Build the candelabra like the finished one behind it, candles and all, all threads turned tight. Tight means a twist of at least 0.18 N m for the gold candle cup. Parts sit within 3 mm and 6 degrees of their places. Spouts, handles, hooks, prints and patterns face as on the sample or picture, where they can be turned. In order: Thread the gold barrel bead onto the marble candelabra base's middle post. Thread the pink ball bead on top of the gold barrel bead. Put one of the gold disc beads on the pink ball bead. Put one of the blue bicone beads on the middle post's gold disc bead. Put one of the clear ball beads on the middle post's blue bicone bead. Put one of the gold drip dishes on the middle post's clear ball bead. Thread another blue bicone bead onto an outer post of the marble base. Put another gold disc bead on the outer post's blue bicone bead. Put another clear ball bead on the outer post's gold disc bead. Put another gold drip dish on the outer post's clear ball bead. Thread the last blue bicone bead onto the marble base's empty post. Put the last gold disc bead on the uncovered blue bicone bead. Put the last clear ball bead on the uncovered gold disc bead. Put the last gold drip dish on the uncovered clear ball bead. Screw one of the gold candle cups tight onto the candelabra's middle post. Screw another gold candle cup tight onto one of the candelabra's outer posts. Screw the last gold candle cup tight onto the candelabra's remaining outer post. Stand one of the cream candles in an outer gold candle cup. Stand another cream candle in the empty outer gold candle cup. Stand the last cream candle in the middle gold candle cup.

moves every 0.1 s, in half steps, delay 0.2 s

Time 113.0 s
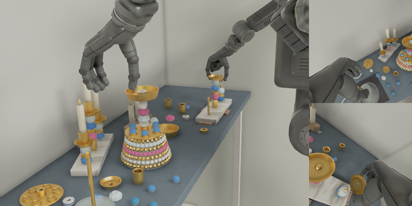C519 R558601625500600500414500551035t515512624i515578625m507545563r490543556l478541551e645510611 L474546420508598518591500458047t515484624i521422626m504422625r488422622l473420609e556498358

R503500488
R509502473
R511504466
R510504467
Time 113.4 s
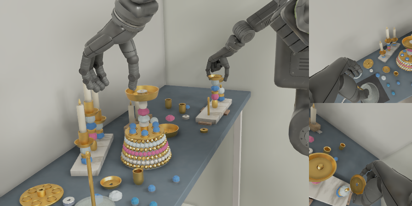C519 R559601624500600500414500551035t515512624i515578625m507545563r490543556l478541551e645510611 L474546420508598518591500458047t515484624i521422626m504422625r488422622l473420609e556498358

R505506481
R501510494
R498512501
R498512501
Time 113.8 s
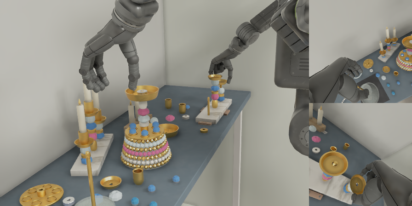C519 R560602618500600500414500551035t515512624i515578625m507545563r490543556l478541551e646509610 L474546420508598518591500458047t515484624i521422626m504422625r488422622l473420609e556498358

hold
hold
hold
R498508501
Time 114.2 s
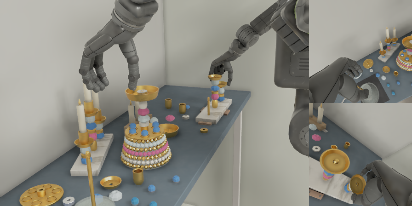C519 R561604618500600500414500551035t515512624i515578625m507545563r490543556l478541551e646511611 L474546420508598518591500458047t515484624i521422626m504422625r488422622l473420609e556498358

R498516501
R497514500
hold
hold
R498502501t500507500i501493499
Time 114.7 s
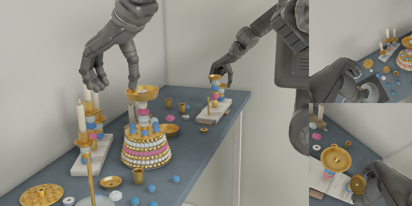C519 R560606618500600500414500551035t515512624i515578625m507545563r490543556l478541551e646513611 L474546420508598518591500458047t515484624i521422626m504422625r488422622l473420609e556498358

R498502501500502500500t500502500i500498500
Rt500499500i500501500
R498498501t500499500
R498480501t500498500i500502500
R498458501500498500500t500498500i500502500
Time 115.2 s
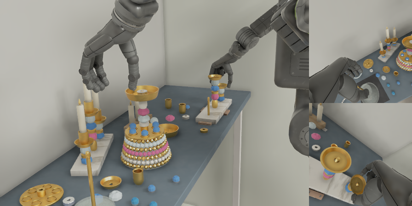C519 R560606618500600500415500552036t515510624i515579625m507545563r490543556l478541551e646513611 L474546420508598518591500458047t515484624i521422626m504422625r488422622l473420609e556498358

R491436492500502500500t500495500i500507500m500500502r500499501l500499501
R481424482500506500500t500497500i500506500m500499506r500497503l501498503
R466418469498512501500t500499500r500498506l501498505
R453422458497514502500i500501500m500500506
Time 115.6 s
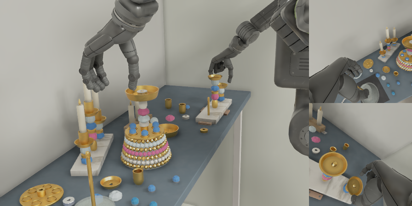C519 R560599618500600500415500552041t515508624i515583625m507545563r490542556l478541551e647507610 L474546420508598518591500458047t515484624i521422626m504422625r488422622l473420609e556498358

R445438442494510502500t500501500m500500506r500500503
R443460430494502502500r500500502l500500502
R446490423495496504500r500500502
R446512418495494504500r500500502l500500502e440696504
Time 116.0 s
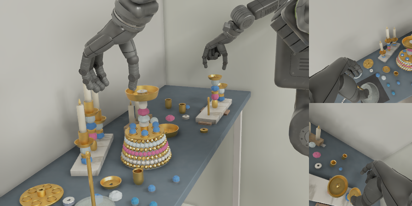C519 R552583609498600498419500559044t515507624i515587625m507544571r490540562l479539556e646510611 L474546420508598518591500458047t515484624i521422626m504422625r488422622l473420609e556498358

R442526418497496502500r500500502
R439534421497498502500r500500502l501500502
R439540428r500500502
R445540439497500500500
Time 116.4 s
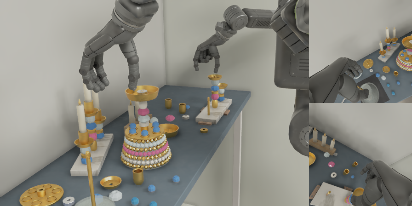C519 R541584592496600495417500557043t515507624i515587625m507544574r490540564l478539558e635547612 L474546420508598518591500458047t515484624i521422626m504422625r488422622l473420609e556498358

R458534452
R473524465498500501500
R487512483
hold
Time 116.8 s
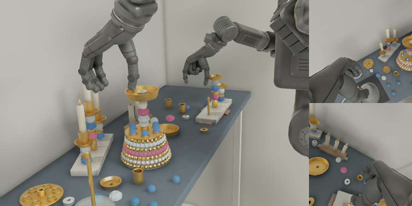C519 R529592578496600493417501556043t515507624i515587625m507544574r490540566l479539559e618567606 L473546420508598518591500458047t515484624i521422626m504422625r488422622l473420609e556498358

hold
hold
hold
hold
R501500502
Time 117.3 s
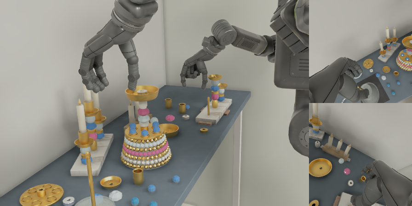C519 R528593576495600493417500556043t515507624i515587625m507544574r490540566l479539560e615569605 L473546420508598518591500458047t515484624i521422626m504422625r488422622l473420609e556498358

hold
R500500503
hold
R500500503
B500501500
B499507500
B496518500
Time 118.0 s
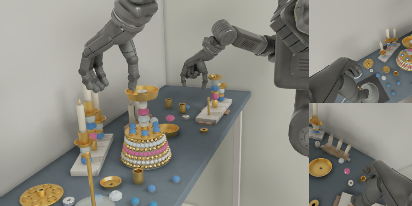C519 R528593576495600493417500556043t515507624i515587625m507544574r490540566l479539560e616569605 L473546420508598518591500458047t515484624i521422626m504422625r488422622l473420609e556498358

B492532500
B490544500
B489552499
B488555499
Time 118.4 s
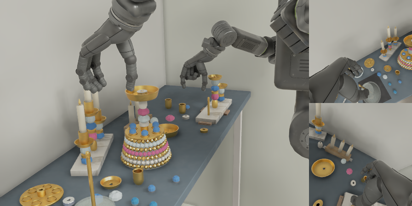C519 R527594571495600492417500556043t515507624i515587625m507544574r490540566l479539560e614569598 L472545416508598517591500458047t515484624i521422626m504422625r488422622l473420609e555498351

B487556499
B488552500
B490545500
B492534500
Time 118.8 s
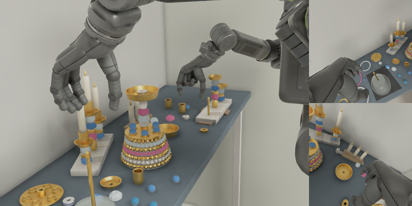C519 R521593546495600493417500556043t515507624i515587625m507544574r490540566l479539560e610569576 L467546391508598518591500458047t515484624i521422626m504422625r488422622l473420609e550498329

B495522500
hold
hold
hold
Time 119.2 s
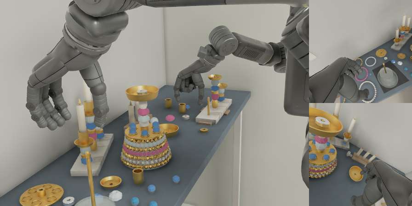C519 R518593531495600493417500556043t515507624i515587625m507544574r490540566l479539560e607569560 L464546375508598519591501458047t515484624i521422626m504422625r488422622l473420609e546498314

hold
hold
hold
hold
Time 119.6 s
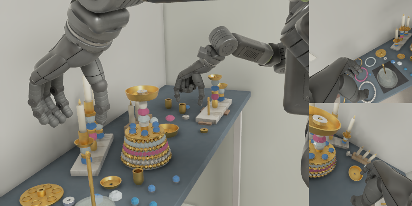C519 R519594533495600492418500557043t515507624i515587625m507544574r490540566l479539560e607569560 L464546377508598518591500458047t515484624i521422626m504422625r488422622l473420609e546498314

hold
hold
R497498502
R487482493
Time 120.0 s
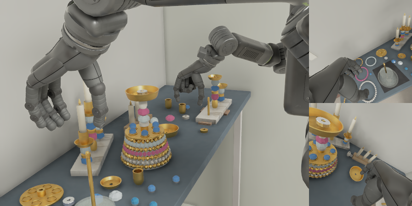C519 R518593531495600493417500556043t515507624i515587625m507544574r490540566l479539560e606569560 L464546375508598518591500458047t515484624i521422626m504422625r488422622l473420609e547498313

R472464481498500501500
R454444473498502501500
R439430467497502500500
R429424467496502501500
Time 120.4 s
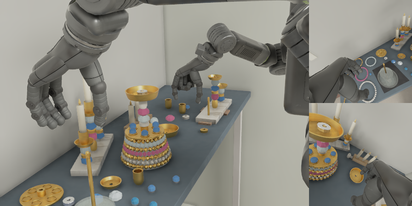C519 R516590529494600492417500556043t515507624i515587625m507544574r490540566l479539560e601570559 L464546376508598518591500458047t515484624i521422626m504422625r488422622l473420609e546498313

R426428466e386478477
R425432462497500502500e395452488
R424432458498500504500e402426498
R425442449495500504500e409420494
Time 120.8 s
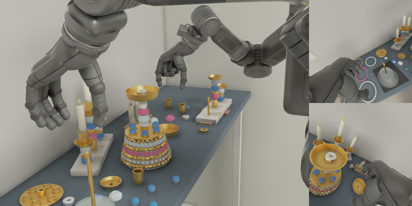C519 R502575522494599490418501558043t515507624i515587625m507544574r490540566l479539560e578569555 L463546376508598518591500458047t515484624i521422626m504422625r488422622l473420609e546498313

R428454437495500504500e417430481
R436476423495502504500e423452466
R445496413494502505500e431478450
R450516410494502505500
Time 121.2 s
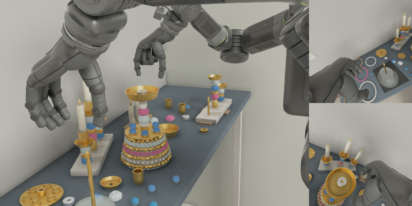C519 R486563511492599488418500558043t515507624i515587625m507544574r490540566l479539560e558554553 L464546376508598518591500458047t515484624i521422626m504422625r488422622l473420609e546498313

R453528410495504504500
R455542413495506504500e452516431
R458550416496506505500e460500445 L501498502
R459560421496506505500e466504446
